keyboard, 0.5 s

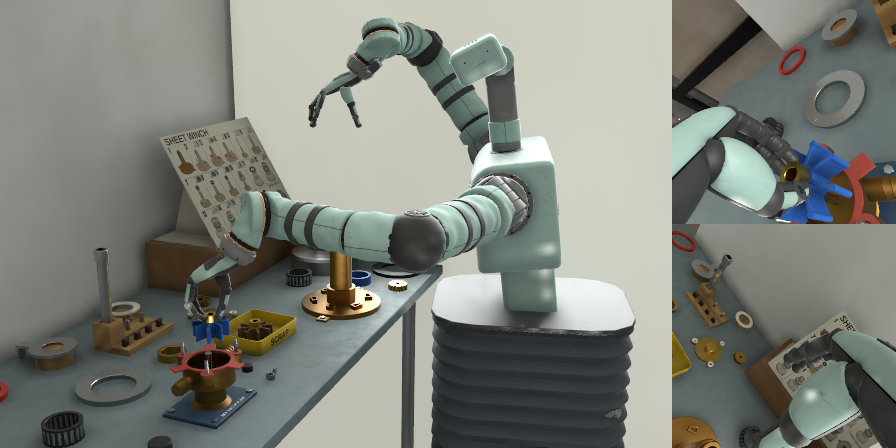R -4 225 1680, 0 100 0, -98 0 20, 81, tips 13 -10 103, 18 89 104, 3 90 105. L -226 500 1271, 1 100 0, 99 -1 17, 14, tips 13 -25 104, 18 -53 105, 4 -52 105. Base. Camera 667, 0 26 97, 100 1 0

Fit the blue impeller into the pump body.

L> a4 f6 s15 q3 x14
